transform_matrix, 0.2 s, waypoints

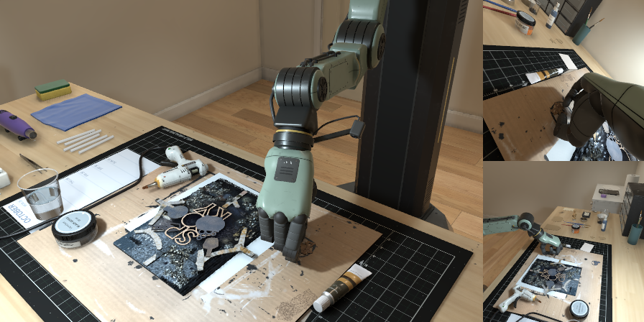R 743 201 4, 2 1 -100, 91 41 2, 8, tips 22 36 129, 24 74 130, 8 53 80, -13 49 72. Camera 1190 528 506, -62 -60 -51, -67 74 -6
matrix: -0.407 0.913 0.017 0.743 0.914 0.407 0.006 0.201 -0.002 0.018 -1.000 0.004; gripper: 0.008; thumb: 0.022 0.036 0.129; index: 0.024 0.074 0.130; middle: 0.008 0.053 0.080; ring: -0.013 0.049 0.072

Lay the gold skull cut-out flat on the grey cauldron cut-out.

matrix: -0.407 0.913 0.016 0.743 0.913 0.407 0.005 0.201 -0.002 0.016 -1.000 0.002; gripper: 0.000; thumb: 0.023 0.039 0.127; index: 0.025 0.070 0.129; middle: 0.008 0.054 0.078; ring: -0.013 0.050 0.070
